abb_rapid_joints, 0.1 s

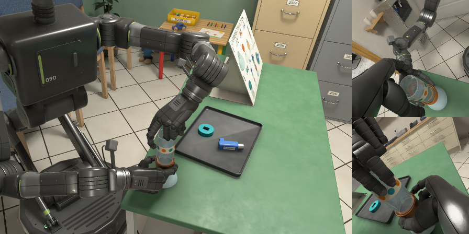R joints 47 16 -35 87 -97 51 -150, 542 67 76, -33 88 -34, 94 35 0, 35, tips 16 13 124, 16 79 126, 6 45 63, -10 42 56, -22 41 51. L joints 100 30 -76 75 118 -82 -54, 540 75 170, -1 -1 -100, 18 98 -2, 81, tips 16 1 125, 23 -95 126, 7 -95 125, -10 -40 64, -21 -39 58. Torso joints 185. Base. Camera 986 -378 729, -54 58 -61, 70 71 6
T_ROB_R: MoveAbsJ [46.8,15.9,-34.8,86.7,-97.1,51.0,-149.9], vmax, fine, tool0;
T_ROB_R: g_MoveTo 34.6;
T_ROB_R: Set_thumb [15.8,12.6,124.4];
T_ROB_R: Set_index [16.2,79.4,125.5];
T_ROB_R: Set_middle [6.2,45.0,62.8];
T_ROB_R: Set_ring [-10.0,42.5,56.0];
T_ROB_R: Set_little [-21.6,41.4,50.9];
T_ROB_L: MoveAbsJ [99.5,29.9,-75.9,74.7,117.6,-81.9,-54.0], vmax, fine, tool0;
T_ROB_L: g_MoveTo 80.5;
T_ROB_L: Set_thumb [15.7,0.7,124.6];
T_ROB_L: Set_index [23.4,-94.8,125.5];
T_ROB_L: Set_middle [6.6,-94.7,125.1];
T_ROB_L: Set_ring [-9.6,-40.0,64.0];
T_ROB_L: Set_little [-21.4,-38.9,58.4];
Set_torso [185.2];
Set_base [0.0,0.0,0.0];

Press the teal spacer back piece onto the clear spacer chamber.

T_ROB_R: MoveAbsJ [46.8,15.9,-34.8,86.6,-97.0,51.1,-150.3], vmax, fine, tool0;
T_ROB_R: g_MoveTo 20.1;
T_ROB_R: Set_thumb [14.3,36.7,119.8];
T_ROB_R: Set_index [17.8,56.1,121.2];
T_ROB_R: Set_middle [6.2,45.1,62.8];
T_ROB_R: Set_ring [-10.5,42.1,56.5];
T_ROB_R: Set_little [-21.1,41.1,51.8];
T_ROB_L: MoveAbsJ [99.8,29.8,-75.8,74.7,117.7,-82.0,-53.5], vmax, fine, tool0;
T_ROB_L: g_MoveTo 80.1;
T_ROB_L: Set_thumb [14.8,0.7,124.6];
T_ROB_L: Set_index [23.3,-94.6,124.7];
T_ROB_L: Set_middle [6.6,-94.8,125.1];
T_ROB_L: Set_ring [-9.6,-39.7,65.5];
T_ROB_L: Set_little [-21.2,-38.8,58.7];
Set_base [-0.1,0.2,0.0];
